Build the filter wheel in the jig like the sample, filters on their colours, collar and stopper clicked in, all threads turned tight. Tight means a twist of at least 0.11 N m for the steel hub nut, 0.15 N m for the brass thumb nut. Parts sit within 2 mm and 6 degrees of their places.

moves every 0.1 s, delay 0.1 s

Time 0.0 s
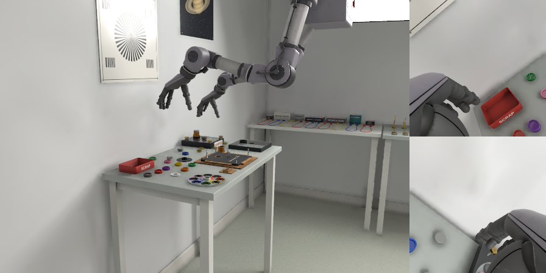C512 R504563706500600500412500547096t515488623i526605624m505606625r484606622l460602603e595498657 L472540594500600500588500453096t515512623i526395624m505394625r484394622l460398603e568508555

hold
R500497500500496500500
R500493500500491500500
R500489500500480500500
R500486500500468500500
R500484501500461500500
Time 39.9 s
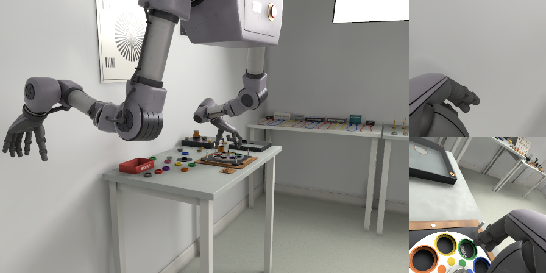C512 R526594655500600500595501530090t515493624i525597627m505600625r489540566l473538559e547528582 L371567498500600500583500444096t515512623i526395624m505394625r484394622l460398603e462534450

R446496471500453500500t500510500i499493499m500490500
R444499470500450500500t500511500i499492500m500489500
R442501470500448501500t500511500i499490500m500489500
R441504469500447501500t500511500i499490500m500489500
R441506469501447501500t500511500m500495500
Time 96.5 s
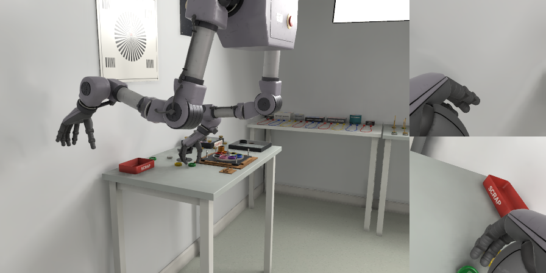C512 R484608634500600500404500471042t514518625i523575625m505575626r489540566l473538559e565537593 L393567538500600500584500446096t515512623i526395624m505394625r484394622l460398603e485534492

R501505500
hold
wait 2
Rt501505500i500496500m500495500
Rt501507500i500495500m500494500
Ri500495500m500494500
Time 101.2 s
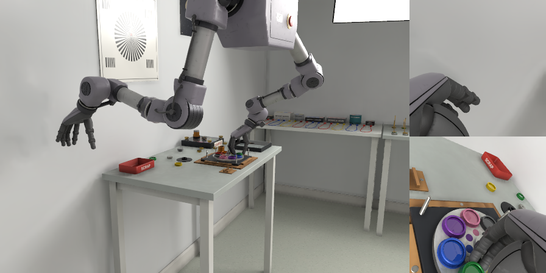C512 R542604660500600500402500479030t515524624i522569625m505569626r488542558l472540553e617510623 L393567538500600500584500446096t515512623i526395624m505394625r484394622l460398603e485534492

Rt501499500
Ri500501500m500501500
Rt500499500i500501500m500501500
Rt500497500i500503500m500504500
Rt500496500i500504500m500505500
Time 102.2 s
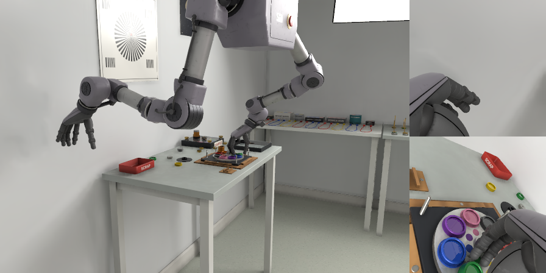C512 R542603660500600500402500479041t516519625i523574625m505575625r488542558l472540553e617510623 L393567538500600500584500446096t515512623i526395624m505394625r484394622l460398603e485534492

R483473494500498500500r500499502l500499502
R467474488500497500500t499500500m500499500r500499505l500499504
R451483483500495500500i500501500r500499505l500498505
R443493482500494500500r500499505l500499504
R439501480500494500500m500499500
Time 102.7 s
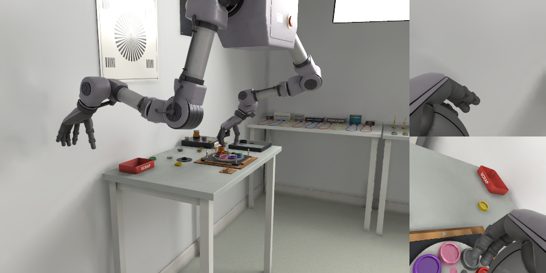C512 R527592655500600500403500474041t515519625i523575625m505576626r489541563l473538557e615512623 L393567538500600500584500446096t515512623i526395624m505394625r484394622l460398603e485534492

R438505480500494500500r500500502l500500502
R440509480500494500500r500500501
R441512481500494500500r500500501
R441514480500494500500
R441515481500494500500
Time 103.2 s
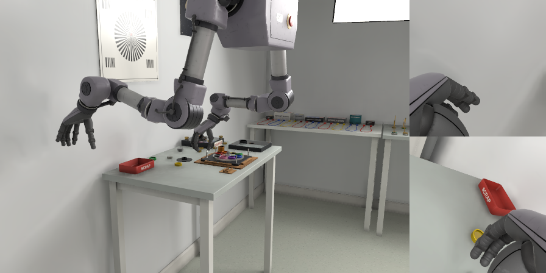C512 R491597644500600500407500462041t515519625i523575625m505575626r489540566l473538560e573535604 L393567538500600500584500446096t515512623i526395624m505394625r484394622l460398603e485534492

R445516482500494500500
R451516484501495500500
R466513488501497500500
R480510493500498500500
R491506497
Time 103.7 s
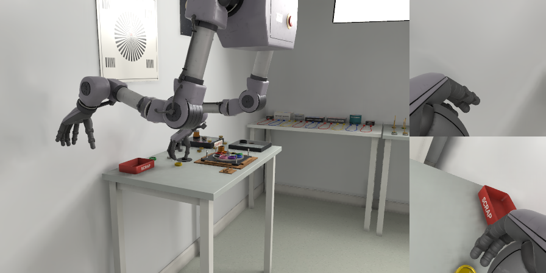C512 R470604637500600500410500456041t515519625i523575625m505575626r489540566l473538560e550535600 L393567537500600500584500446096t515512623i526395624m505394625r484394622l460398603e485534492

hold
hold
hold
hold
hold
R500502501
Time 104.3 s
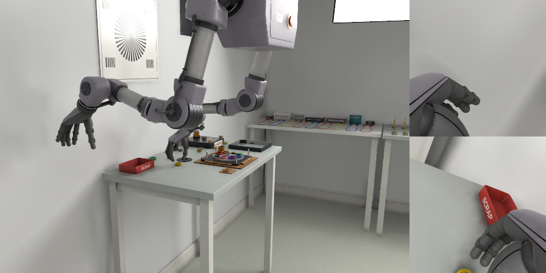C512 R468605636500600500411500455041t515519625i523575625m505575626r489540566l473538560e547534600 L393567538500600500584500446096t515512623i526395624m505394625r484394622l460398603e485534492

R500505501
R500508501
R500509500
R500509500
R499507500
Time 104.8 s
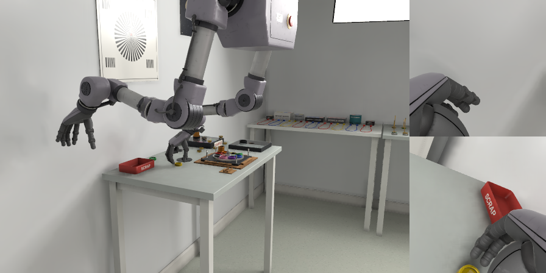C512 R469609637500600500411500455041t515519625i523575625m505575626r489540566l473538560e546534601 L393567538500600500584500446096t515512623i526395624m505394625r484394622l460398603e485534492

R500504500
R500502500
hold
hold
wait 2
Rt500504500i500497500m500496500
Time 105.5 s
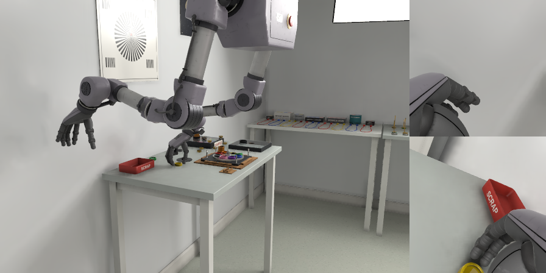C512 R468610637500600500411500455041t515519625i523575625m505575626r489540566l473538560e545533601 L393567538500600500584500446096t515512623i526395624m505394625r484394622l460398603e485534492

Rt500505500i500495500m500494500
Rt500505500i500495500m500494500
Rt500505500i500495500m500494500
Rt500499500i500495500m500499500
Rt500502499i500499500m500498499
Rt500507498i500499499m500497498r500500499l500500499
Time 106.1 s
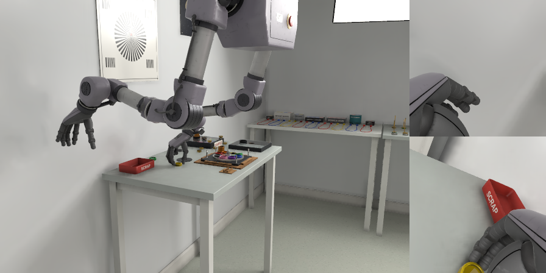C512 R468610637500600500411500455032t515522625i522569626m505569626r489540566l473538560e545533601 L393567538500600500584500446096t515512623i526395624m505394625r484394622l460398603e485534492

Rt500509499m500497499r500500497l500500497
R500496500t500507499i500498499
R500490500m500496499r500500497l500500498
R507482504500499500500t501506499i500497500r500500497l500500498
R520473510500497500500l500500498
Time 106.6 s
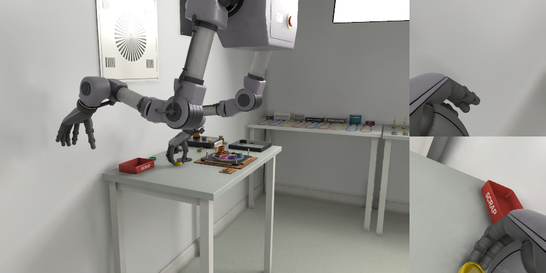C512 R468608637500600500411500455031t515524624i522569625m505569626r489540563l473538557e546534601 L393567538500600500584500446096t515512623i526395624m505394625r484394622l460398603e485534492

R536472518500495500500r500501498l500500498
R548476525500493500500r500501498l500501498
R555482529500492500500t500507499
R558485530500491500500l500501499
R560488530499490500500
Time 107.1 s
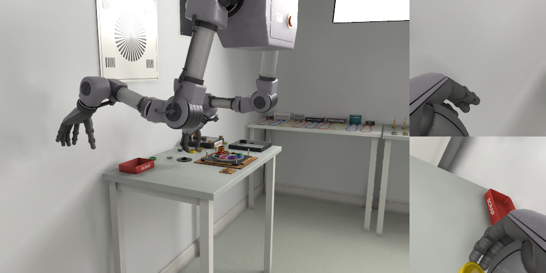C512 R487595646500600501415500447031t515524624i522569625m505569626r488541559l473539554e566534609 L393567538500600500584500446096t515512623i526395624m505394625r484394622l460398603e485534491

R558491530499490500500
R559493530500489499500
R560496529500487499500
R555503525499485500500
R551511522499482500500
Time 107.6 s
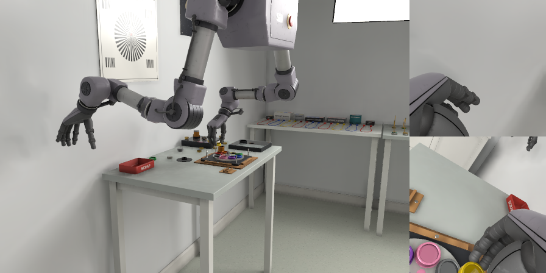C512 R519591661500600501428501431030t515524625i522569625m505569626r488541559l473539553e593522629 L393567538500600500584500446096t515512623i526395624m505394625r484394622l460398603e485534491

R538518516500484500500
R522522509500490500500
R508518502500495499500
R502510500
R500503500
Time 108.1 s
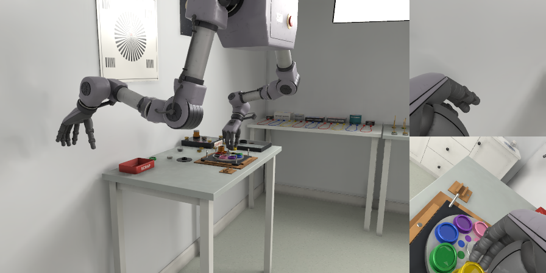C512 R536599668499600500445500416030t515524625i522569625m505569626r488541559l473539553e593518634 L393567538500600500584500446096t515512623i526395624m505394625r484394622l460398603e485534492

hold
hold
hold
hold
R500505501
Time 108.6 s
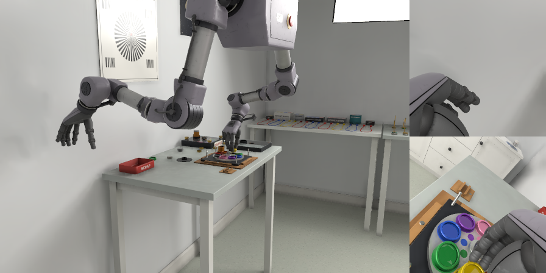C512 R536600668500600500445500416030t515524625i522569625m505569626r488541559l473539553e592519634 L393567538500600500584500446096t515512623i526395624m505394625r484394622l460398603e485534492

R500509501
R500508500
R500505501
R500503501
R500503500
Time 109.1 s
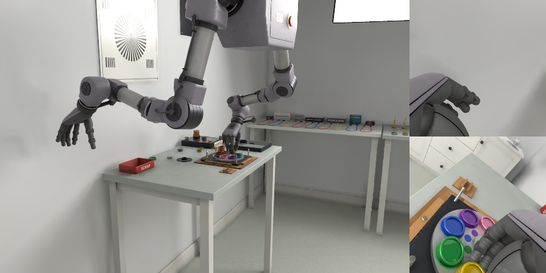C512 R536603669500600500445500416030t515524625i522569625m505569626r488541559l473539553e590520633 L393567538500600500584500446096t515512623i526395624m505394625r484394622l460398603e485534492

Rt502507499i500497499r500501499
hold
hold
Rt500506499
Rt500502500i500499500m500499500
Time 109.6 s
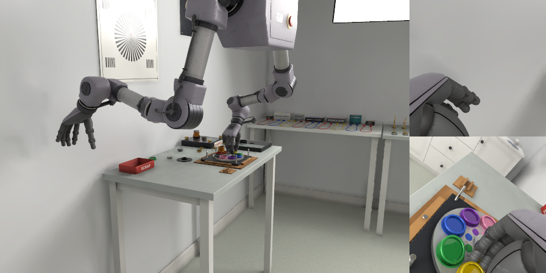C512 R536604669500600500445500416030t516524625i522569625m505569626r488542558l473539553e589520633 L393567538500600500584500446096t515512623i526395624m505394625r484394622l460398603e485534492

Rt499500500i500501500m500501500
Rt500499500
Ri500501500m500501500
Rt500499500i500501500m500501500
Rt500498500i500503500m500503500
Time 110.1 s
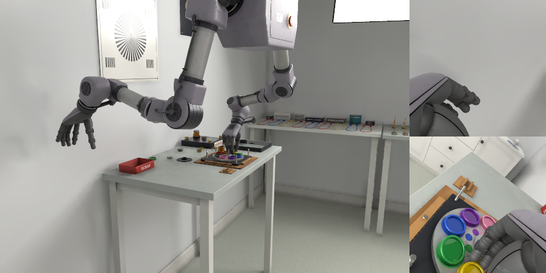C512 R536604669500600500445500416034t516522625i523571625m505570626r488542558l473539553e589520633 L393567538500600500584500446096t515512623i526395624m505394625r484394622l460398603e485534492

Rt500496500i500504500m500505500
hold
Ri500501500
R499499500
R499490499
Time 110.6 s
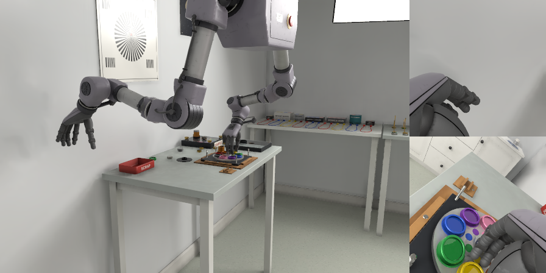C512 R536604669500600500445500416041t515518625i523574625m505574625r488542558l473539553e589520633 L393567538500600500584500446096t515512623i526395624m505394625r484394622l460398603e485534492

R500478499m500502500
R502474500m500501500r500499502l500499502
R501476501r500499505l500499504
R499485500m500499500r500499505l500499504
R500494500t500501500i500501500r500499505l500499504
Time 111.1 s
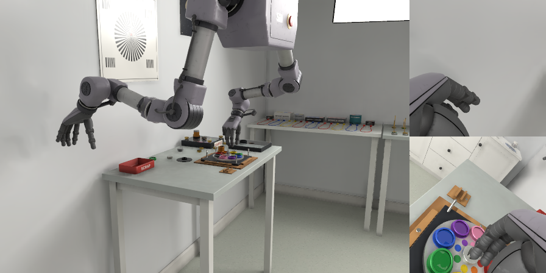C512 R536593669500600501446501416042t515518625i523574625m505576626r489541561l473538556e597516636 L393567538500600500584500446096t515512623i526395624m505394625r484394622l460398603e485534492

hold
R500500500r500499502
hold
Rt499498500i500503501m500498499
Rt499490501i501512502m500484490
Rt499479500i502522501m500474474
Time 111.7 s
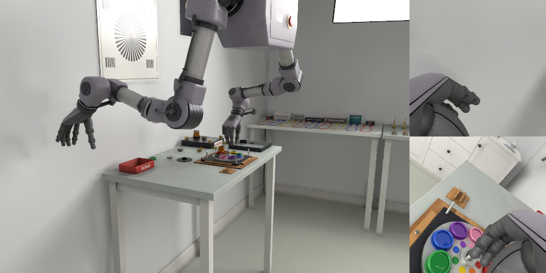C512 R536592668500600500445500416043t515518625i523577626m505573625r489540566l473537559e598515636 L393567538500600500584500446096t515512623i526395624m505394625r484394622l460398603e485534492

Rt500474498i502524498m500473460
Rt501479497i502516497m500486463
Ri501508498m500495480
Rm500498493
Rm500500496
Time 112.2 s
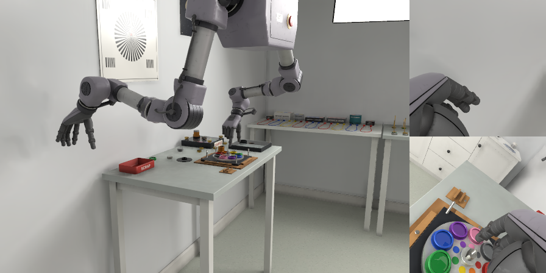C512 R536592668500600500445500416071t515488623i526605624m505543578r489540566l473537559e597515636 L393567538500600500584500446096t515512623i526395624m505394625r484394622l460398603e485534492

hold
R499499500t500507502i500498501
R496496500500502500500t500511501i500495501
R490493499500505500500t499513501i499492501
R475496498500513500500t499511498i499491500
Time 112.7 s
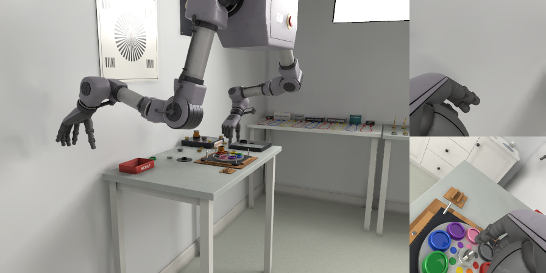C512 R534591668500600500443500418057t515498624i525597627m505543575r489540566l473537559e598514636 L393567538500600500584500446096t515512623i526395624m505394625r484394622l460398603e485534492

R458503496500520501500t500510493i500494499
R445509494500525501500t501510488
R442512494500528500500t501510486i500496496
R440514494500529500500t500510491i500493493
R440515494500529500500t500505496i500491489
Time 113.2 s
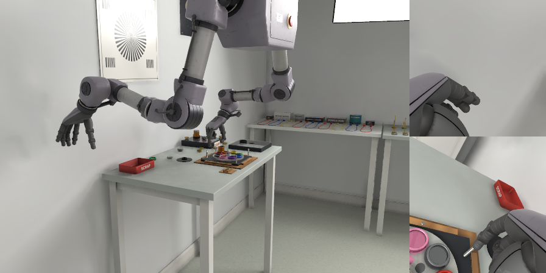C512 R508595666500600500413500451034t516516610i524586623m505543575r489540566l473537559e582526626 L393567538500600500584500446096t515512623i526395624m505394625r484394622l460398603e485534492

R440517494501529500500t500503499i500491487
R441519494501528500500t500503500i500491491
R447520495501525501500i500501500
R454520495501522501500t500506499i500500502m500500498r500501499l500500499
R468518496501516500500t500501500i500497499m500500499r500500501l500500501
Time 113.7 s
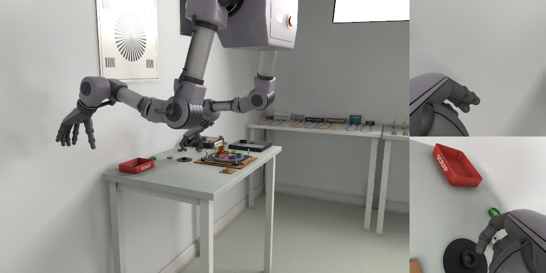C512 R478605664499600499400499497024t516521609i524578613m505543574r489540565l473537559e557533613 L393567538500600500584500446096t515512623i526395624m505394625r484394622l460398603e485534492

R482515498501509500500i500497497m500500501r500500501l500500501
R494509500501504500500i500498498m500500501
R499503500i500497499
Rt500500499i500497499l500500499
Rt500503499i500495499m500500497r500500497l500500498
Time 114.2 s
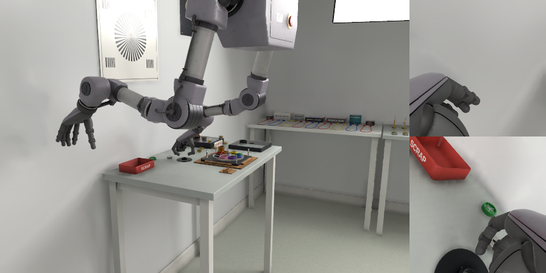C512 R474609663500600500400500506022t516521609i523573610m505543574r489540566l473537560e551533611 L393567538500600500584500446096t515512623i526395624m505394625r484394622l460398603e485534492

Rt500500499i500499500m500501500r500500499l500501500
R500502501t500499500m500500501r500500501l500500501
R501504501l500500501
R501507501r500500501
R501510500
